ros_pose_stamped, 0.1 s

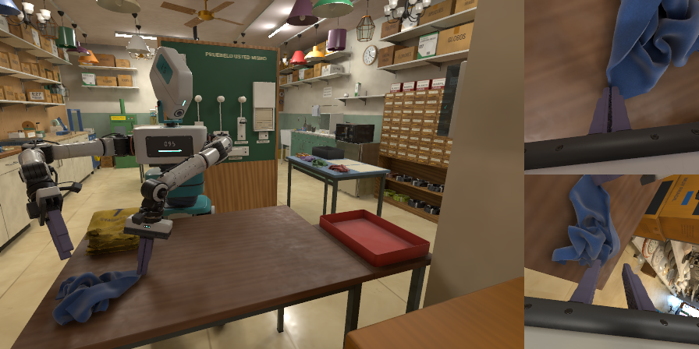R 676 -202 942, 54 45 -71, 55 46 70, 40. L 602 -41 819, 7 -21 -97, -8 -97 21, 3. Base. Camera 1381 194 1306, -95 18 -24, 19 98 0
right_pose: {position: {x: 0.6756, y: -0.2016, z: 0.9422}, orientation: {x: 0.392, y: 0.838, z: 0.344, w: 0.161}}
right_gripper: {position: 0.0400}
left_pose: {position: {x: 0.6022, y: -0.0407, z: 0.8187}, orientation: {x: 0.993, y: -0.037, z: 0.042, w: 0.106}}
left_gripper: {position: 0.0027}
base: {forward: 0.0000, left: 0.0000, turn_left: 0.000}

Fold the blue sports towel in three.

right_pose: {position: {x: 0.6600, y: -0.2037, z: 0.9499}, orientation: {x: 0.379, y: 0.845, z: 0.345, w: 0.153}}
right_gripper: {position: 0.0425}
left_pose: {position: {x: 0.6015, y: -0.0420, z: 0.8157}, orientation: {x: 0.993, y: -0.037, z: 0.039, w: 0.105}}
left_gripper: {position: 0.0033}
